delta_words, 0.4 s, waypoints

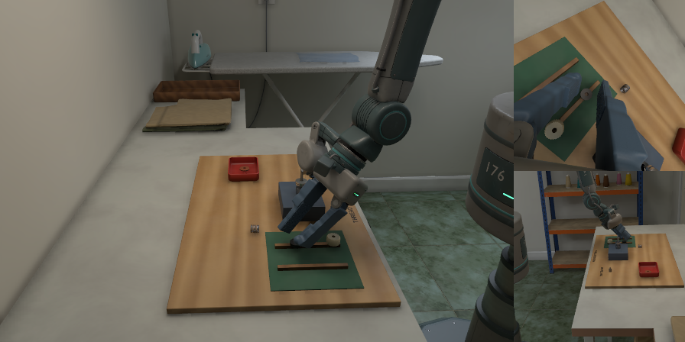R 56 420 610, -61 77 -18, -50 -20 84, 30. Camera 472, 0 45 89, 100 1 0

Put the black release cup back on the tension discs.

R right 2 down 17 near 2 tipaway 0 close 4
